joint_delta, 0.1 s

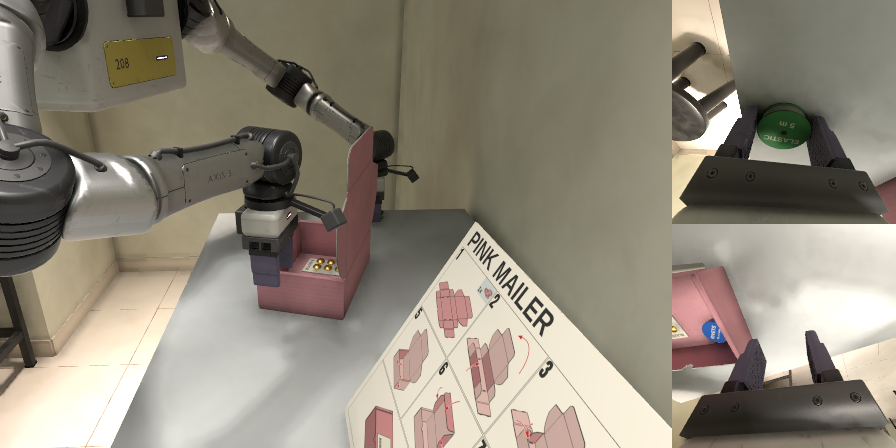R joints 52 49 -79 123 59 -87 72, 381 -199 136, 0 0 -100, 0 -100 0, 50. L joints 34 54 -63 92 59 -71 43, 449 370 15, 0 0 -100, 14 -99 0, 62. Torso joints 423. Base. Camera 616 -825 483, -20 90 -38, 98 22 0

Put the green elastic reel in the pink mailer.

L500500500500500500500489 B500500500
